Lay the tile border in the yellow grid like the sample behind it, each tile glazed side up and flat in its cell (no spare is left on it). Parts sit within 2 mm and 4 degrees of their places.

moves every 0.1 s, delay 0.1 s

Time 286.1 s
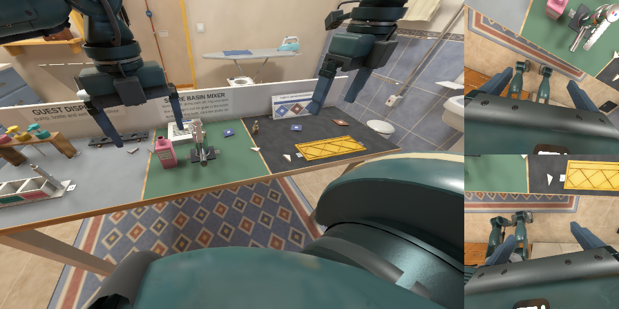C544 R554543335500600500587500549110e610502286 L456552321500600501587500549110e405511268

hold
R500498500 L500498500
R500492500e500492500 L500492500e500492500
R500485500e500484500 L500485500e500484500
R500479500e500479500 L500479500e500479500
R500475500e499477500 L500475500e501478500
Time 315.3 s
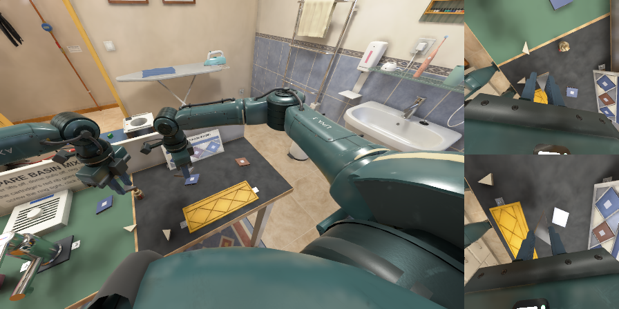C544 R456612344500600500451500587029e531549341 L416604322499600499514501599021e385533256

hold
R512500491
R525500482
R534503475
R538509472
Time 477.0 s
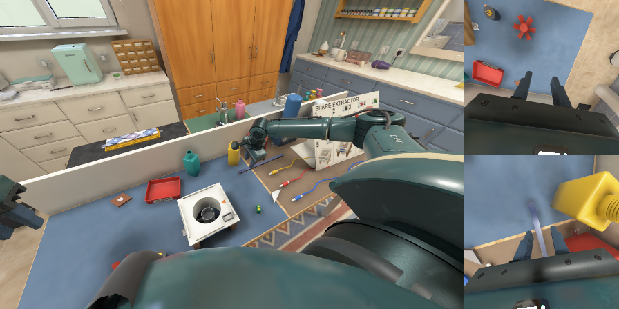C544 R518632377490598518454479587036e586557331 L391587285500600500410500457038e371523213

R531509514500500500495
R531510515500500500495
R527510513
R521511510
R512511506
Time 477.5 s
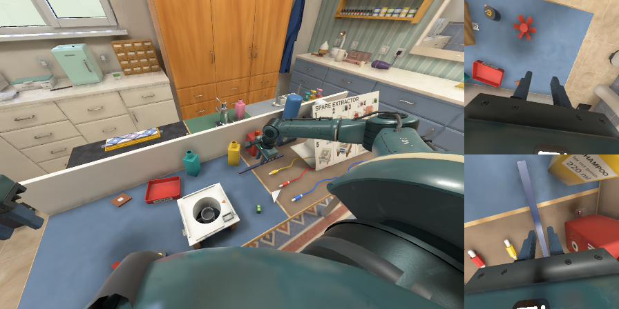C544 R533637384490598518455480587024e591557328 L391587285500600500410500457038e371523213

R505511502
R501507500
hold
hold
R499501500
R499501500500500500476
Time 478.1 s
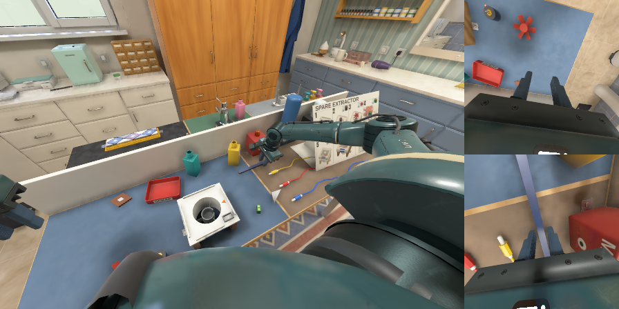C544 R536641386490598518455479587024e591558328 L391587285500600500410500457038e371523213

R500501500
hold
hold
hold
hold
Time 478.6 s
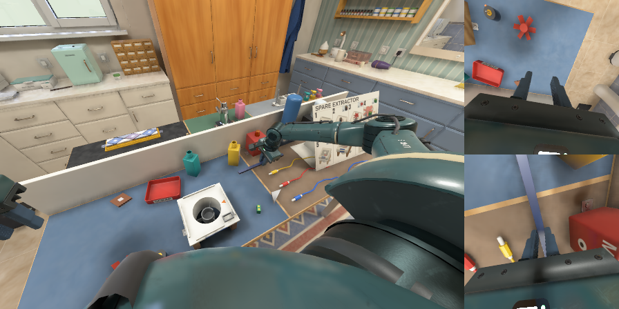C544 R536642386490598518455479587014e590558328 L391587285500600500410500457038e372523213

R500486500
R500470500
R500457501
R500451501
R500448501500501500500
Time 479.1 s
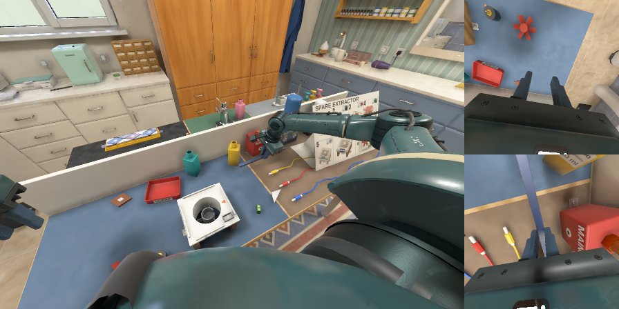C544 R536628386490598518455479587014e593555327 L391587285500600500410500457038e371523213

R500448500e506482498
R499448500
R499450501500503500500
R500460501498517499500
R500470500496533499500
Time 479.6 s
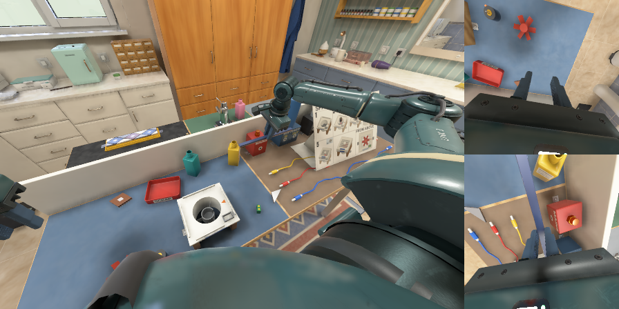C544 R536599386492598519460479589014e596546325 L391586285500600500410500457038e371523213

R498475500496541499500
R498477500496543500500
R498477500496543501500
R498477500496543501500e487493509
R497477500496543502500e487491509
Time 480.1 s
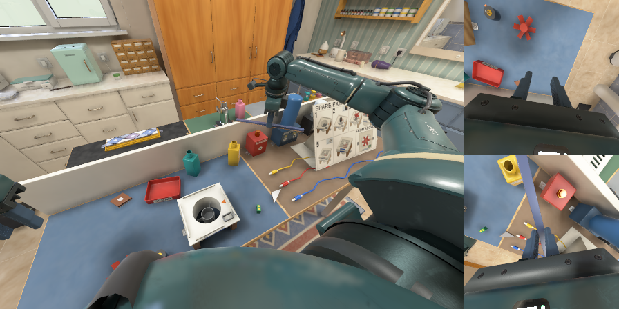C544 R535586386504599511535488593014e590544330 L391586285500600500410500457038e372523213

R495479499497542503500e487491507
R490484496497542503500
R485489494498542504500
R481494493499541504500
R478499493499536504500
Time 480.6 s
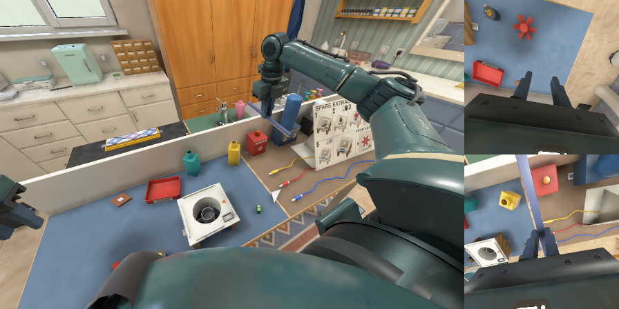C544 R530577384503600502592497539014e583540334 L391587285500600500410500457038e372523213

R474500491499521503500
R473500491500507501500
R483500494
hold
hold
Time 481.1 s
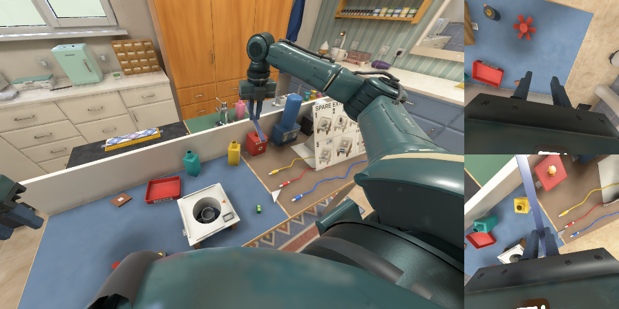C544 R519577380500600500599500513014e577541337 L391587285500600500410500457038e372523213

hold
hold
B500502503
B500505507
B500509513
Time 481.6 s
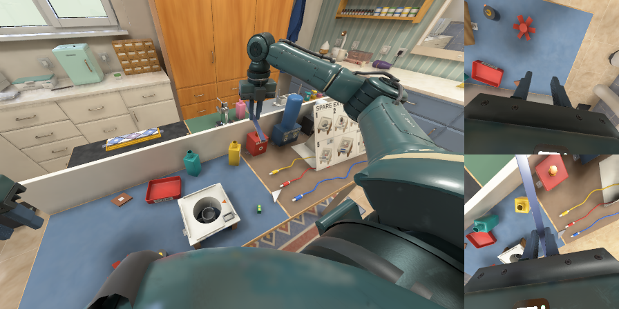C544 R519577380500600500599500513014e578541337 L390586284500600500410500457038e371523213

B500512518
B500515524
B500518528
B500521533
B500524537
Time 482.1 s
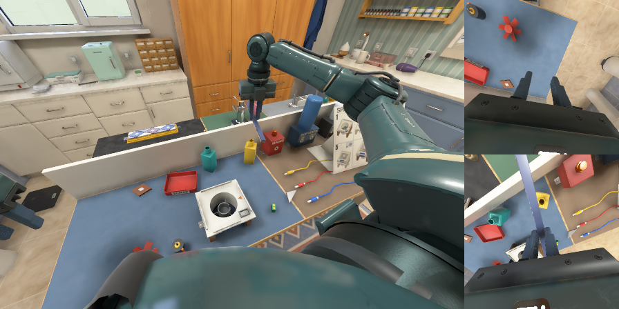C544 R519577380500600500599500513014e579541337 L390587285500600500410500457038e372523215

B500527541
B500529545
B500531549
B500532551
B499534553
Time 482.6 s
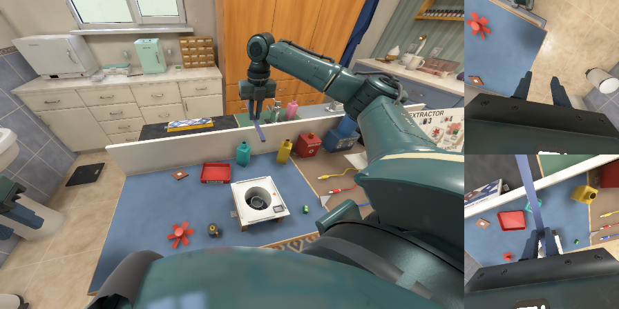C544 R519577380500600500599500513014e581541336 L391587285500600500410500457038e373523216

B499536556
B499537558
R499499499 B499537559
B499538559
B499538559
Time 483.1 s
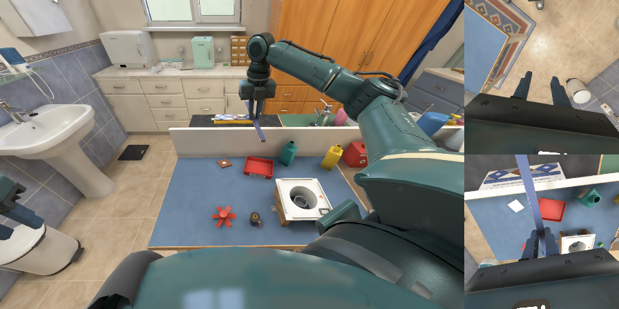C544 R519577380500600500599500513014e582541336 L391587285500600500410500457038e373523217

B499538559
B500537559
B500536557
B499535555
B499534553
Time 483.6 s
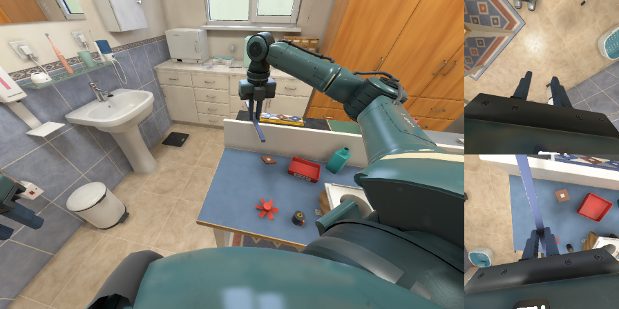C544 R519577380500600500599500513014e581541336 L391587285500600500410500457038e373523216

B500533551
B500531547
B500528544
B500525540
B500523536
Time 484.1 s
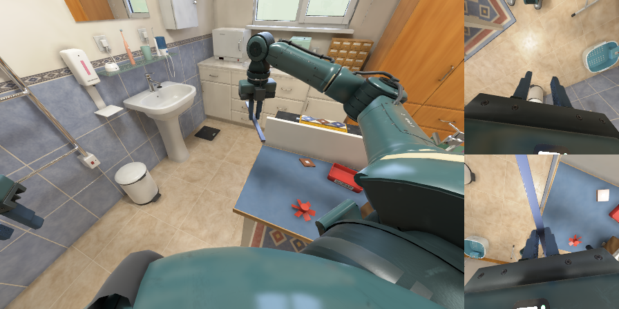C544 R519577380500600500599500513014e580541337 L391587285500600500410500457038e373523215

B500520532
B500517527
B500514522
B500511517
B500508511
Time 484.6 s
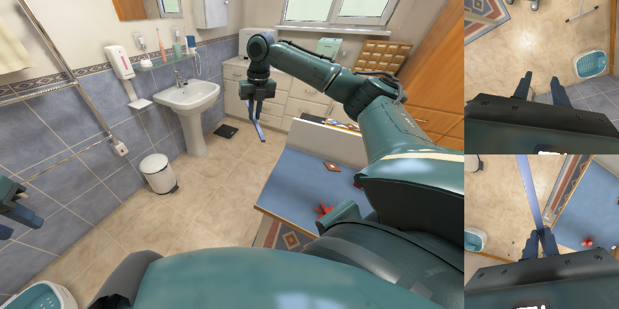C544 R519577380500600500599500513014e577541337 L391587285500600500410500457038e372523213

B500504506
B501502501
B503502494
B507505486
B511509479
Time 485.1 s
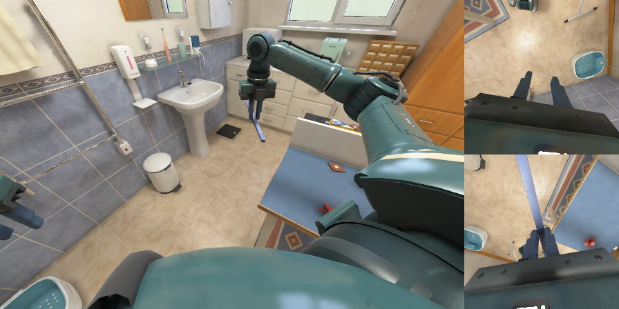C544 R519577380500600500599500513014e577541338 L390586285500600500410500457038e372523212

B515513473
B519516466
B523518459
B526520453
B529522447
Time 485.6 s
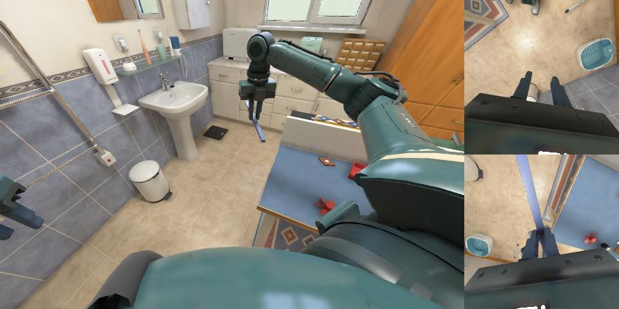C544 R519576380500600500599500513014e577541338 L391587285500600500410500457038e373523210

B532525442
B534527437
B537528433
B540529429
B542531425
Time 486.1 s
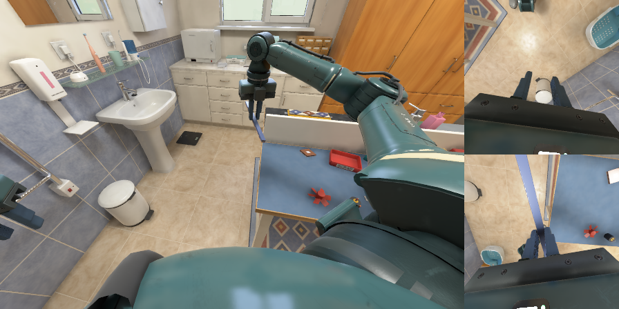C544 R519576380500600500599500513014e577541337 L391587285500600500410500457038e372523213

B543532422
B544533420
B545533419
B546533419
B546533418
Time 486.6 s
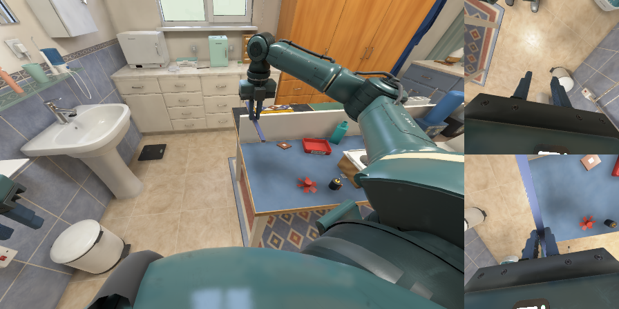C544 R519576380500600500599500513014e577541339 L391587285500600500410500457038e375523208

B545533419
B545533420
B544533421
B542532423
B540530427
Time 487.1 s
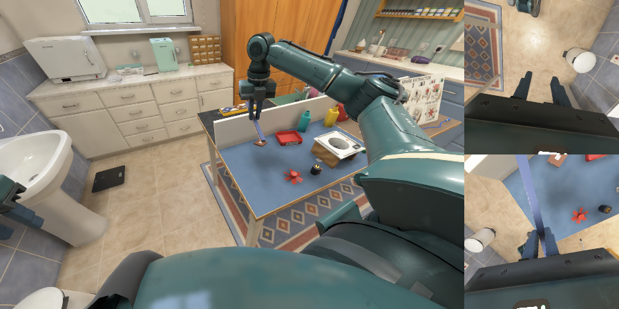C544 R519577380500600500599500513014e577541338 L391587285500600500410500457038e375523208

B539529431
B537527434
B534525439
B530524444
B527522450
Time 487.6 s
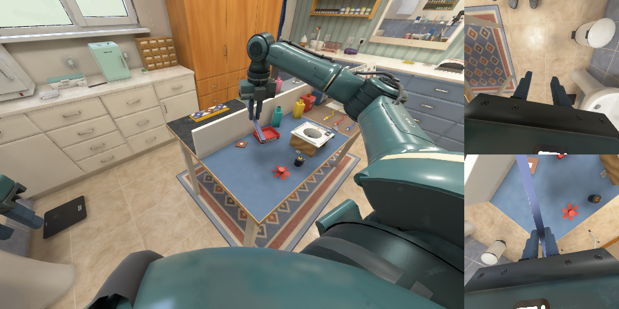C544 R519577380500600500599500513014e577541338 L391587285500600500410500457038e374523209

B524519456
B520516462
B516513469
B513510476
B509508483
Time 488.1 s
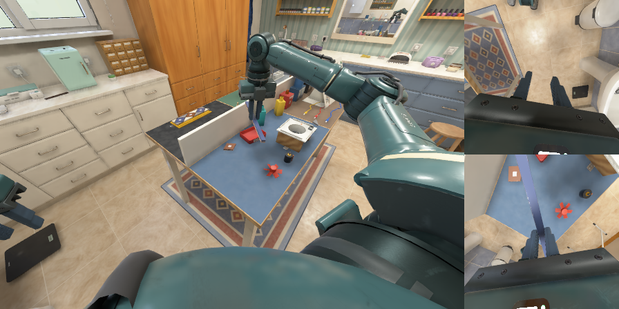C544 R519577380500600500599500513014e577541337 L391587285500600500410500457038e372523213

B505505490
hold
hold
hold
hold
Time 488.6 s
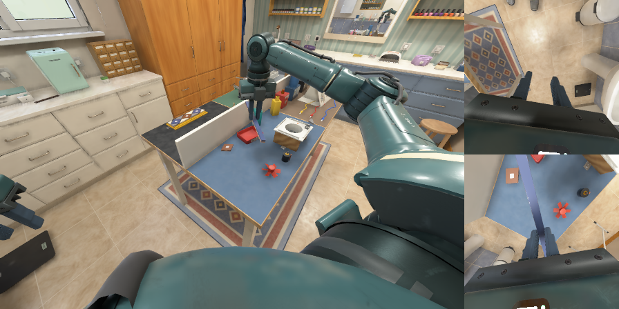C544 R519577380500600500599500513014e577541337 L391587285500600500410500457038e371523213

hold
hold
B501501499
B503503498
B505506497
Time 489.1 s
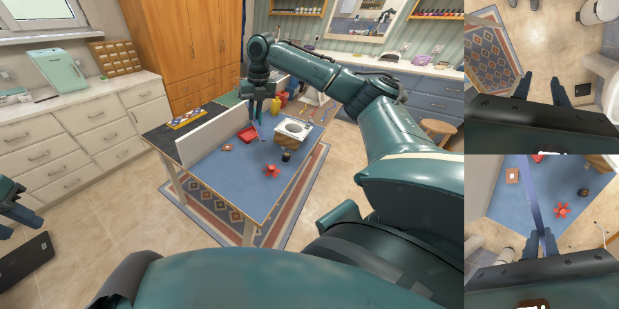C544 R519577380500600500599500513014e577541337 L390587285500600500410500457038e372523213

B507508495
B509509494
B511511493
B513513492
B515515490
